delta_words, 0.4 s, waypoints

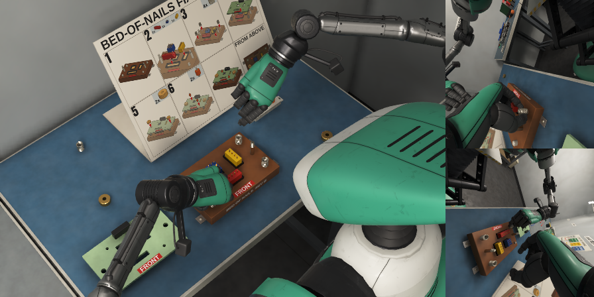R 37 1014 866, -43 89 14, -38 -4 -92, 21, tips 15 22 124, 15 73 125, 6 43 74, -10 40 66, -21 39 59. L -39 1109 707, -9 90 42, -96 4 -27, 3, tips 15 -35 124, 16 -61 125, 7 -45 63, -10 -43 55, -22 -42 51. Camera 1156, -1 80 61, 100 1 0

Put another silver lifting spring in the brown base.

R right 0t500500500i500499500m500500500r500501499l500500499 L down 1 open 7t500506500i500495500m500501501r500501500l501501500
